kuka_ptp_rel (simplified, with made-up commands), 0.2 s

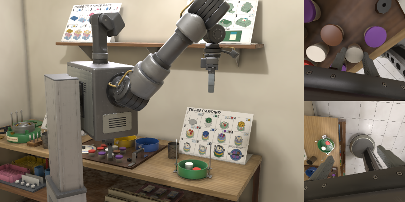R joints 151 34 -121 118 -74 46 -154, 414 -263 515, 0 0 -100, -64 -77 0, 110. L joints 72 74 -122 127 -49 -32 107, 252 429 43, 0 0 -100, -42 -91 0, 41. Torso joints 812. Camera -431 -1314 715, 47 86 -19, 88 -48 0

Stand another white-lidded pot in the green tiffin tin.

L: PTP_REL {A1 0.26, A2 0.18, A3 0.09, A4 0.26, A5 -0.40, A6 0.10, A7 0.22}
L: GRIP(31.1)
